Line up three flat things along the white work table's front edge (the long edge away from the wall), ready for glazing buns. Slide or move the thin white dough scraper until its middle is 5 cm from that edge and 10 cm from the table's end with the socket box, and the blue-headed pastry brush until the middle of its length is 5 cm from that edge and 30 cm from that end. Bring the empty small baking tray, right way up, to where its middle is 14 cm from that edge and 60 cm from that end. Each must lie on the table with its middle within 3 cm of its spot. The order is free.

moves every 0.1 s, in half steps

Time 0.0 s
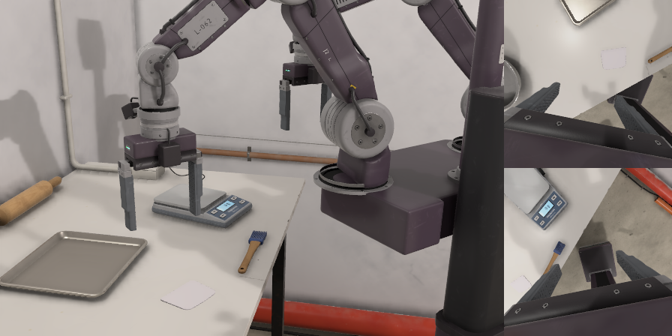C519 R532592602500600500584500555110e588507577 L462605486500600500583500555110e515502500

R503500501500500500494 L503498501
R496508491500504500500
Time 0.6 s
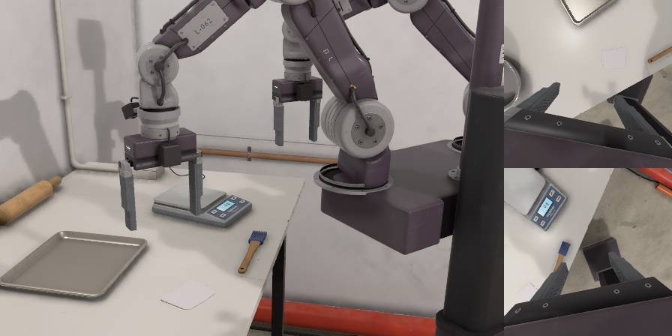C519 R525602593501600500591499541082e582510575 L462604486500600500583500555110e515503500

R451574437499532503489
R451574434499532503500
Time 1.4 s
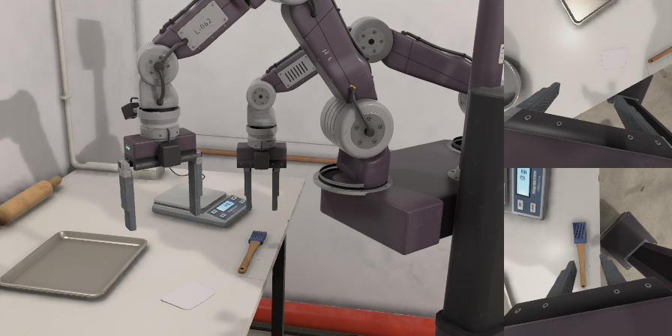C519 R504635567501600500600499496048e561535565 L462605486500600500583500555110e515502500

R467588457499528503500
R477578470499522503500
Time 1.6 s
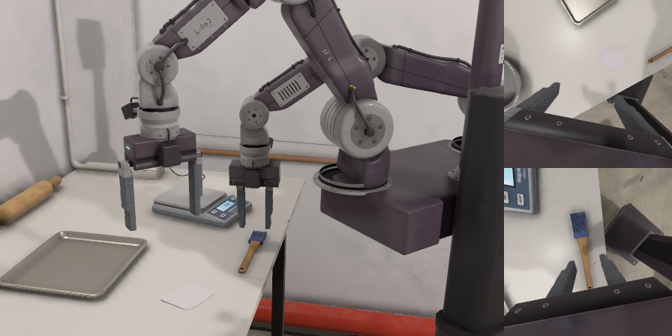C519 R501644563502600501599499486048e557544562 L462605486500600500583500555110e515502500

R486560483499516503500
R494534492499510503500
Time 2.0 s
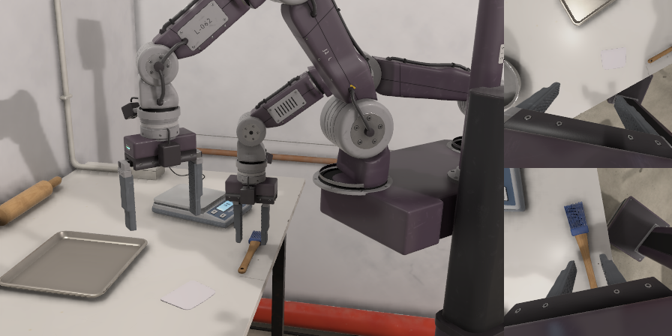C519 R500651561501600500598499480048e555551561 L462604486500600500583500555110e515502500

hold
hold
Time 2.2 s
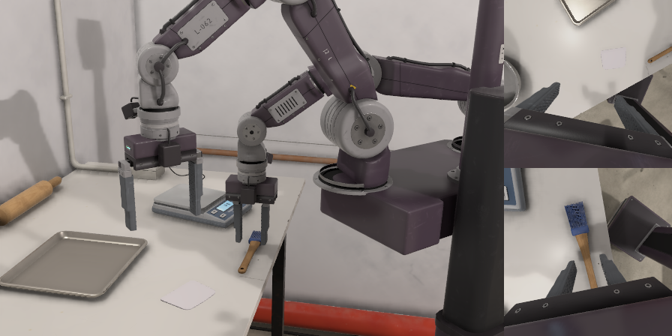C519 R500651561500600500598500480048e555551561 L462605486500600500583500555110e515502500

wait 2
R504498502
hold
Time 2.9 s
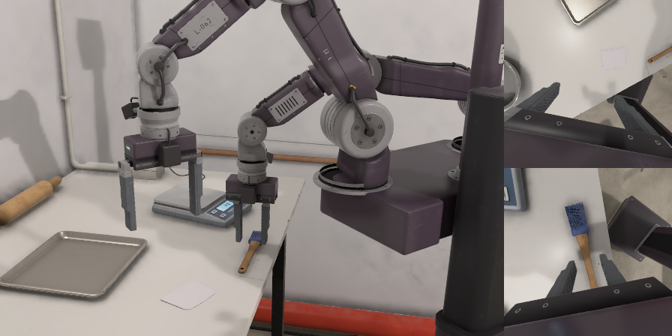C519 R500651561500600500598500480048e555551561 L463604486500600500583500555110e515502500

R503506501
R503510501
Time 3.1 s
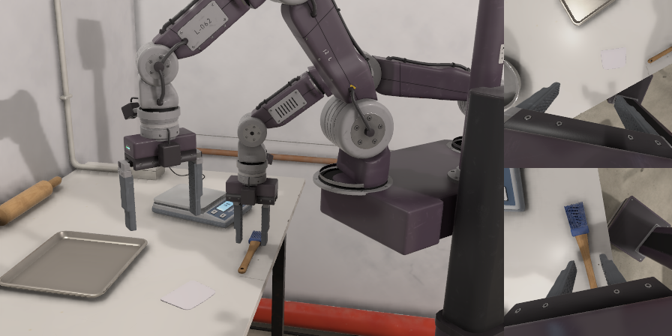C519 R500652561500600500598500480048e555551561 L462605486500600500583500555110e515502500

R503510501
R503510501
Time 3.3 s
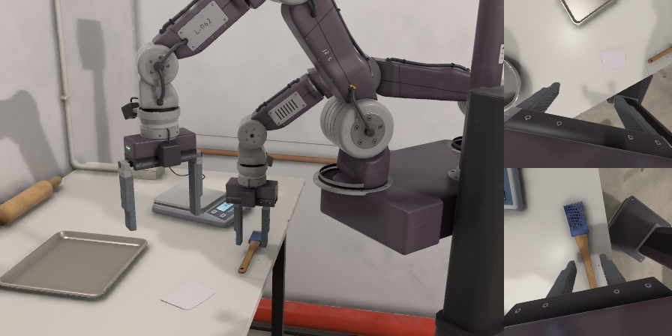C519 R500653561500600500598500480048e555552561 L462605486500600500583500555110e515502500

R501510502
R501510502
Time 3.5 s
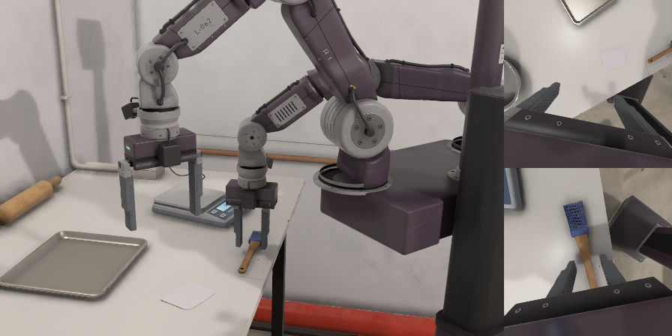C519 R500654561500600500598500480048e555553561 L463604486500600500583500555110e515502500

R503510501
R503510501
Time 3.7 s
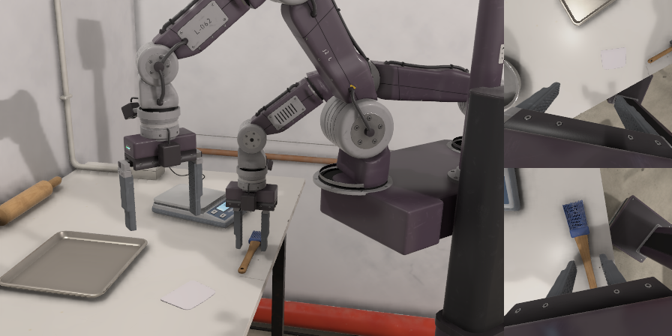C519 R500655561500600500598500480048e555554561 L462605486500600500583500555110e515502500

R503510501
R503510501
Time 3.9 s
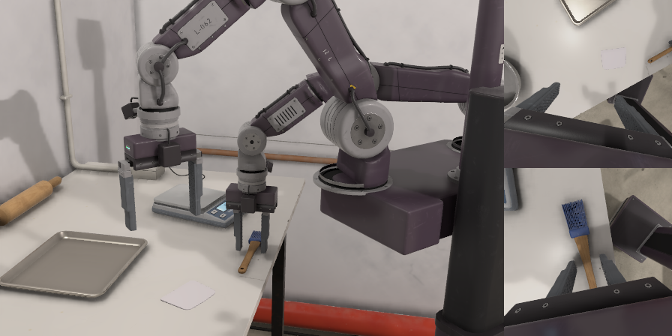C519 R500657561500600500598500480048e555555561 L463604486500600500583500555110e515502500

R503512501
R503512501
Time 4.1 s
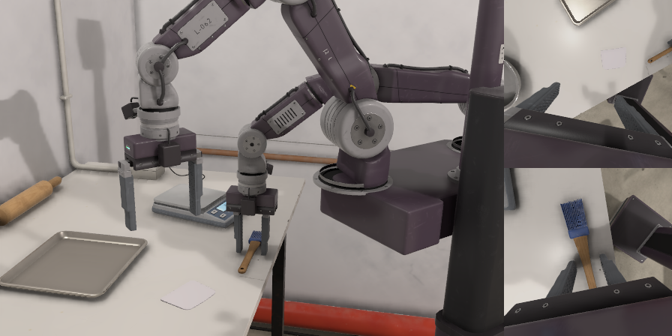C519 R500658561500600500598500480048e554556561 L463604486500600500583500555110e515502500

R500510500
R500510500
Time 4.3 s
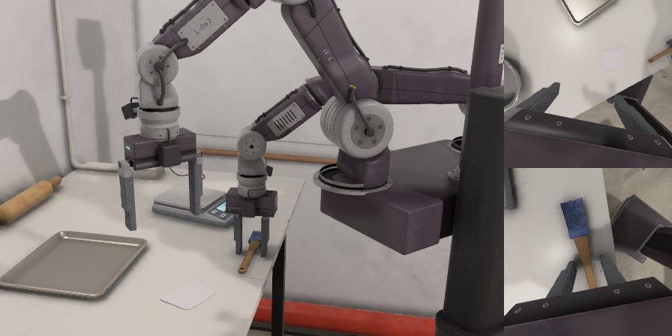C519 R500659561500600500598500480048e554557561 L463604486500600500583500555110e515502500

R503510501
R503498501
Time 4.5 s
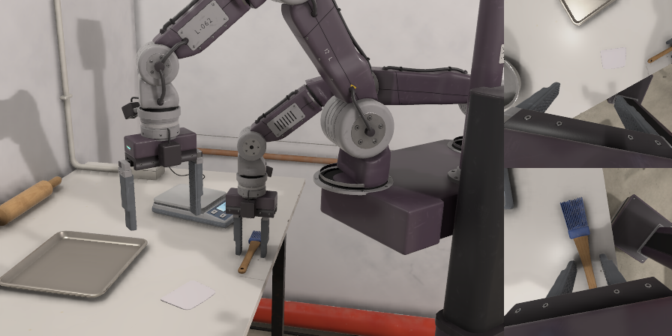C519 R500659561500600500598500480048e554558561 L463604486500600500583500555110e515502500

hold
hold
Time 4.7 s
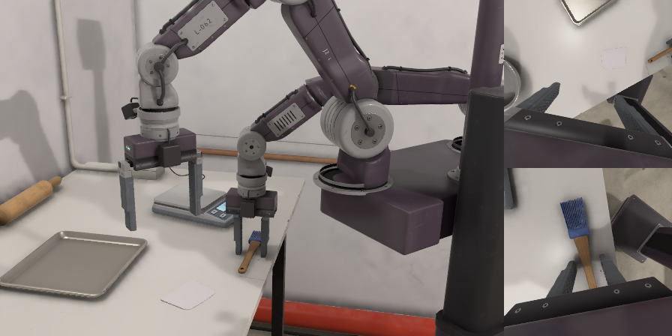C519 R500659561500600500598500480048e554558561 L462605486500600500583500555110e515502500

hold
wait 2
R503498501500500500493
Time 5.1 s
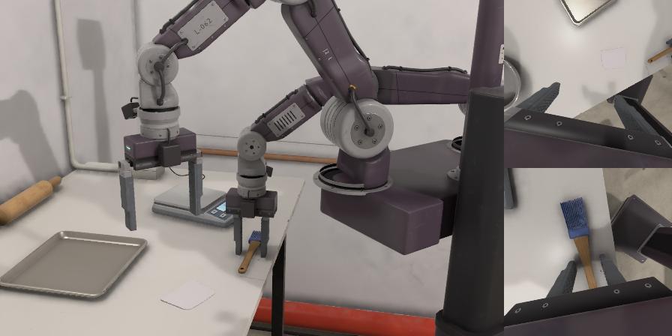C519 R500659561500600500598500480048e554558561 L463604486500600500583500555110e515502500

R503496501500500500488
R502496499
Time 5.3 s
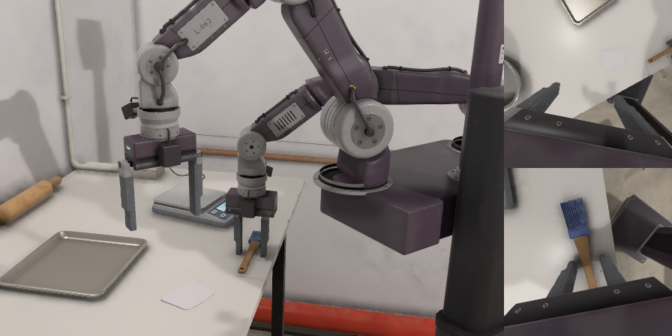C519 R500659561500600500598500480036e554557561 L462604486500600500583500555110e515502500

R502496499
hold
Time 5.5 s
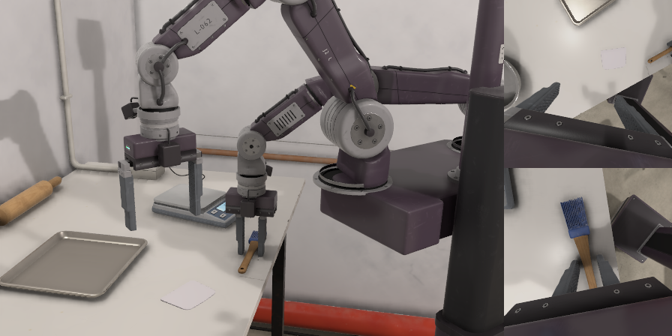C519 R500659561500600500598500480036e554557561 L462605486500600500583500555110e515502500

R503496501498500501464
hold
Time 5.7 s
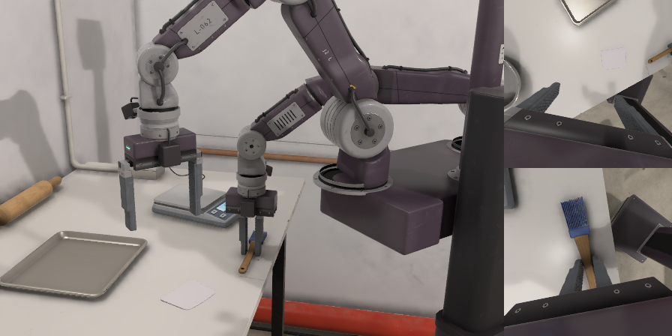C519 R500658561500600500598500480018e554557561 L462605486500600500583500555110e515502500

hold
hold
R503496501
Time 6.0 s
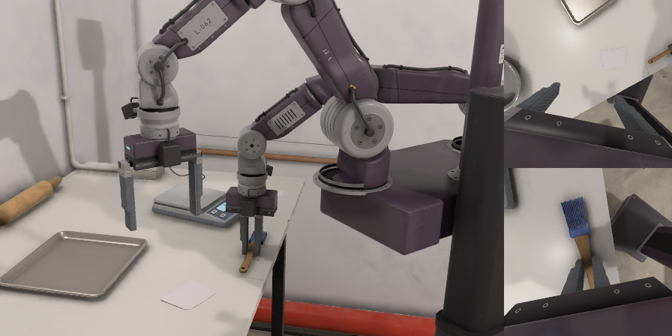C519 R500658561500600500598500480017e554557561 L463604486500600500583500555110e515502500

R503480501
R503462501
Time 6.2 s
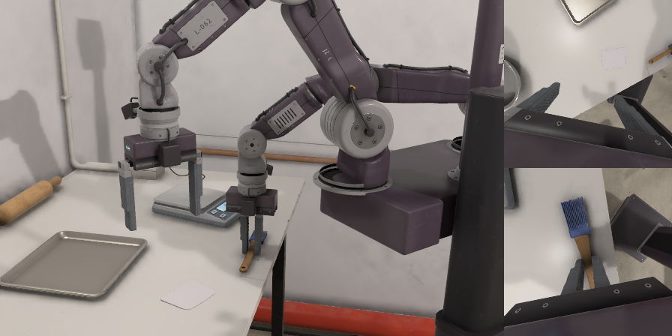C519 R500657561500600499598500480017e555556561 L462605486500600500583500555110e515502500

R503456501
R503462501
